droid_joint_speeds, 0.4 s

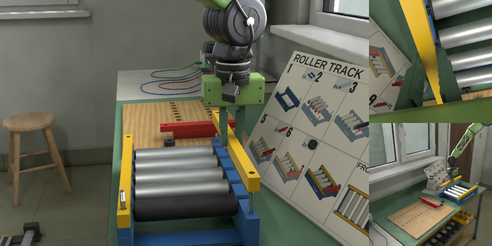R joints 4 47 102 0 31 109, 871 -58 120, 0 0 -100, -92 38 0, 18. Torso joints 699. Base. Camera 427 -699 434, 44 84 -32, 88 -47 -2

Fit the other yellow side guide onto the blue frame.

[0.00, 0.02, 0.00, 0.00, -0.02, 0.00, 1.00, 0.000, 0.000, 0.000, 0.000]
